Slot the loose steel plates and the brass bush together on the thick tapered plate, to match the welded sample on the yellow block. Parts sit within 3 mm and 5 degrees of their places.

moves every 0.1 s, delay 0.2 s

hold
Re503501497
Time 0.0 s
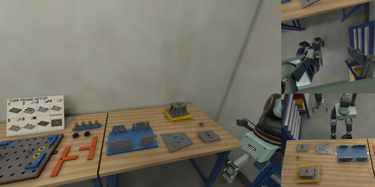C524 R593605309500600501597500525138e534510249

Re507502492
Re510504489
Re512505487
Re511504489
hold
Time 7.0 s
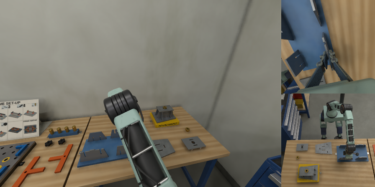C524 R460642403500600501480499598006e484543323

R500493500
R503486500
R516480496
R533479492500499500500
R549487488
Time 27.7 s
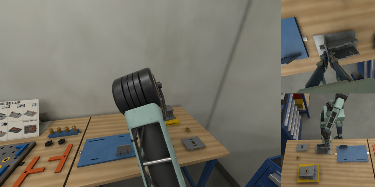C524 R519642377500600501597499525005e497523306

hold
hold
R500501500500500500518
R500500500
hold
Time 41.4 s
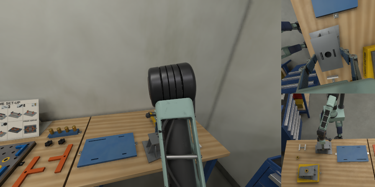C524 R530635380501600498475502597089e515519307

R500500500
R500502501
R500503501
R500503501
R500502500
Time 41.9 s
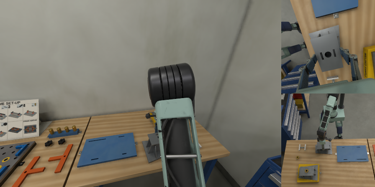C524 R530636380500600499475502597089e515520308

R501501499
R501500498
R501500497
hold
hold
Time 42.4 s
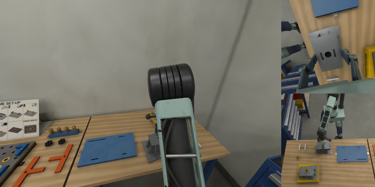C524 R530637380500600499475501597089e515520308

R500501500500500500500
R500501501501500500500
hold
R500502500
R500503499
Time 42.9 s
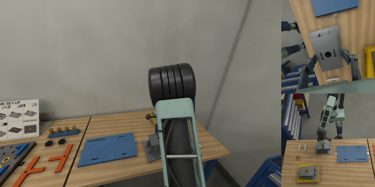C524 R530637380500600500475500597089e515519308

R500504499
R500505499
R500506500
hold
R500499500500500500500
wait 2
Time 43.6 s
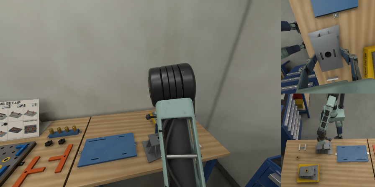C524 R530637380500600500475500597089e515519308

hold
hold
hold
R500493500
R500489499
R500490499
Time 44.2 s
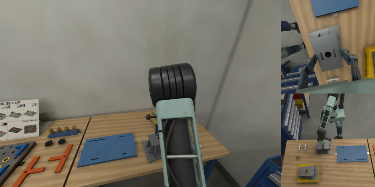C524 R530637380500600500475500597089e515519307

hold
hold
hold
R500499500
R499501501499500500500
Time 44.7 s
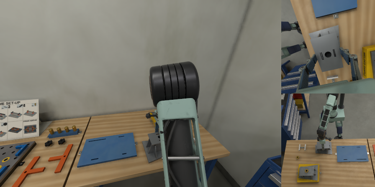C524 R530635379500600500475500597089e516518306

R499503501
R499504502499499499500
R500503501
R500502500
R501500499
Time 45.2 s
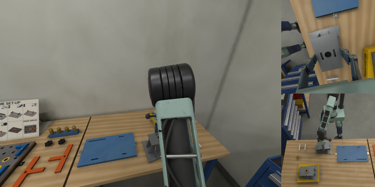C524 R530637380501600499474502597089e515520308

R501500498
R501500497
R501500496
R500500498
R500500501500500500500
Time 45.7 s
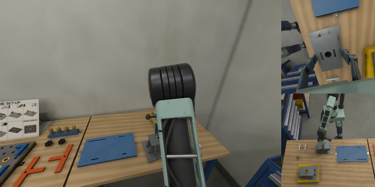C524 R530637379501600499474501597089e515520308

R499499502501500500500
R499499502
R500499501
R500500500501500501500
R500501499
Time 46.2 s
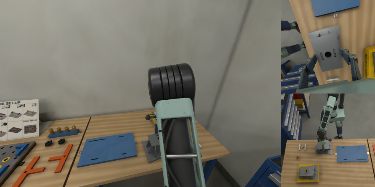C524 R530638380501600500475501597089e515520308

R500501499
hold
R500500500
hold
hold
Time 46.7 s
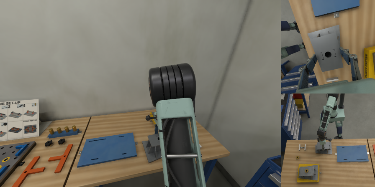C524 R530639380500600500475500597089e515520308

R500501500500500500517
hold
R500500500
R500497500
R500491500
R502485501500500500460
